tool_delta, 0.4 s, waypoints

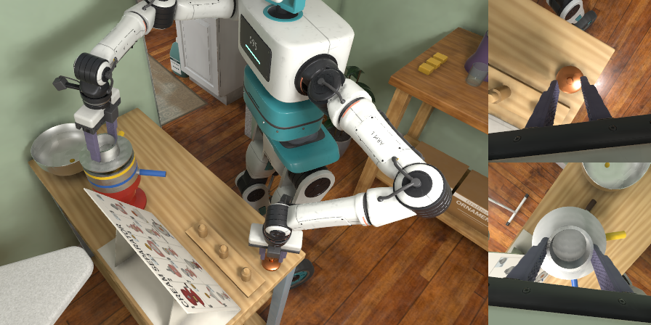R -365 731 710, -16 99 5, 29 0 96, 74. L 103 950 501, 3 98 18, 99 0 -16, 40. Base. Camera 1001, 2 74 67, 100 -3 0

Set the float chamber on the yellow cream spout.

R497501515500501499490 L500500521500500500500 B500500500
